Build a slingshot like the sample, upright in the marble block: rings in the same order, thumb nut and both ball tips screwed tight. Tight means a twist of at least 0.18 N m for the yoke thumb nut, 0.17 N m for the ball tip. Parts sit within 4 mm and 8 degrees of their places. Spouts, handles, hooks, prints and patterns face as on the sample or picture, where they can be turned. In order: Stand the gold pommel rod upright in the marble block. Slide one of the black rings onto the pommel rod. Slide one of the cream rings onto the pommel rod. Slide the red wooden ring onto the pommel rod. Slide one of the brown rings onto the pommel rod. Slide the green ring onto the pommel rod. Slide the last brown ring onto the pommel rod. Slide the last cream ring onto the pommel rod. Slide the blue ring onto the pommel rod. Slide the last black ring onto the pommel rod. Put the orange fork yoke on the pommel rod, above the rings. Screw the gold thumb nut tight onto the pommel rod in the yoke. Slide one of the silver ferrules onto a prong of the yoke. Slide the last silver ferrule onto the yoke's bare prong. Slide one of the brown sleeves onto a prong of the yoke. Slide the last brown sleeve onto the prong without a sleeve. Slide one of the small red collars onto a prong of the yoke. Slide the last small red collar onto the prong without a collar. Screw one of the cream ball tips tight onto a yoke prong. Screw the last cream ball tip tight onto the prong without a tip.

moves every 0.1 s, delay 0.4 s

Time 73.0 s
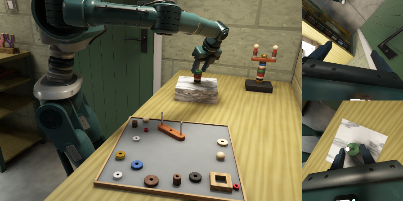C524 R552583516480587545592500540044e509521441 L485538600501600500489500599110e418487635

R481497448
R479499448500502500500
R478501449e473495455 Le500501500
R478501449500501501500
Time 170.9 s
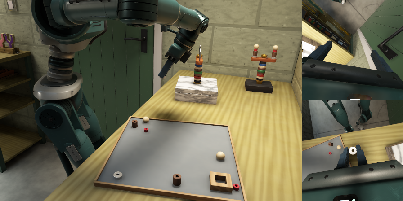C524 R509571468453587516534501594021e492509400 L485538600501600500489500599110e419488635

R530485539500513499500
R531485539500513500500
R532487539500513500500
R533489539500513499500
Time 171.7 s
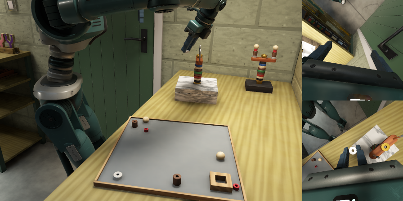C524 R535556502462587532567501575021e506504429 L485538600501600500489500599110e419488635

R519500520500507500500
R511503510500504499500
R505502504500502499500
hold
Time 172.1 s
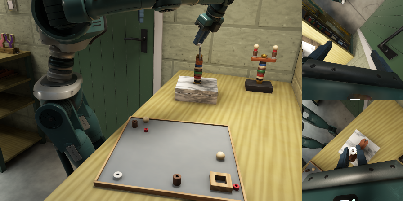C524 R550552518469587539579501561021e509505450 L486538600501600500489500599110e419488635

hold
hold
R497501505
R494502510
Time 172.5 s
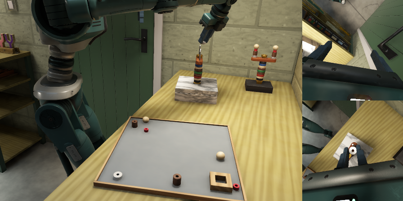C524 R555552524473587541584500555021e508507461 L485538600501600500489500599110e419488635

R494502510
R496502506
R498505503
R500507501
R501505500
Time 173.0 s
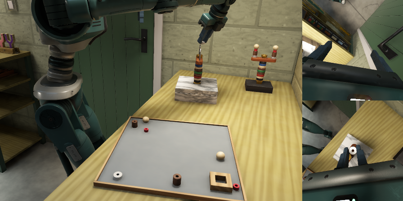C524 R554553526473587541584500555021e508507461 L485538600501600500489500599110e418488635

hold
hold
R500503499503500502500
R501506498505500503500
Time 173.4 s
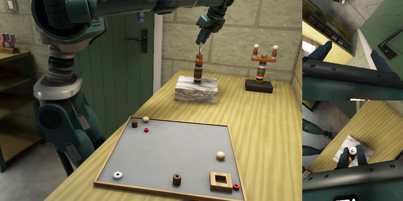C524 R553554528473587541584500555021e508508461 L485538600501600500489500599110e418488635

R501510498
R500512500
R499514501498500499500
R499515501496500497500
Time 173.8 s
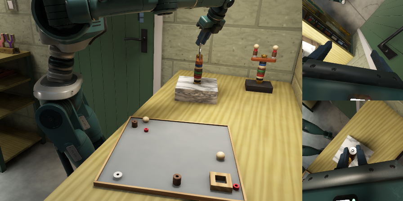C524 R553555528472586542583500555021e508509461 L485538600501600500489500599110e418488635

R500515501496500498500
R500513500498500499500
R500510500
R501506500
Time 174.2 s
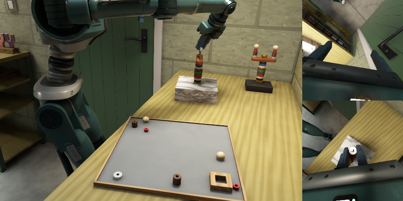C524 R553560528471585544584500555021e508512460 L485538600501600500489500599110e418488635

R500503500
hold
hold
R500502500500500500511
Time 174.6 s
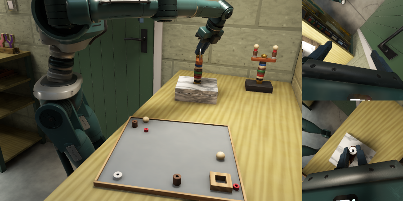C524 R553566528473587541583500555021e508514461 L486538600501600500489500599110e418488635

hold
hold
hold
R500499499
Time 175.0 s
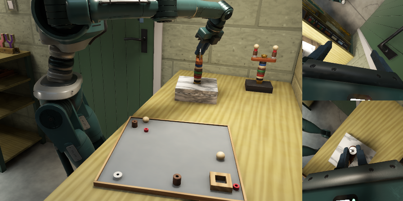C524 R553566528473587541583500555021e508514461 L485538600501600500489500599110e418488635

hold
hold
hold
R504490496
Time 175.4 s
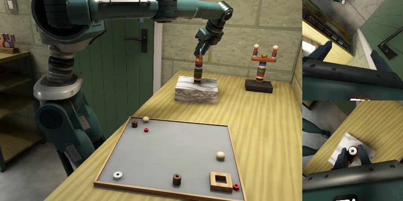C524 R553567528473587541583500555032e508514461 L485538600501600500489500599110e418488635

R507479489
R507469480
R504466471e501477476
R495472461
R485482454500500500503
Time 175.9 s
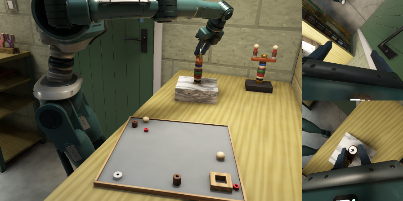C524 R554565527473587541583500555032e508513461 L485538600501600500489500599110e418488635

R478491452
R475495452
R473498453
R474500453
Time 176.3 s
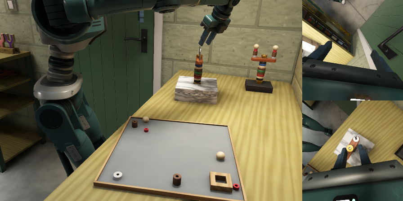C524 R555552515473587541583500555032e509505449 L485538601501600500489500599110e419488635

R474502452e477499451
R474504452e474499454
R474506452
R474507452
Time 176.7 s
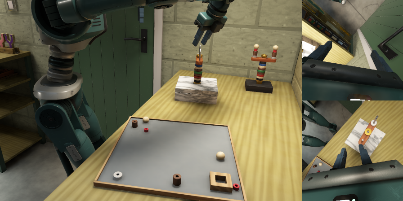C524 R544550495473587541584499555035e503501422 L485538600501600500489500599110e418488635

R474510453
R474511453
R475512453
R475514453
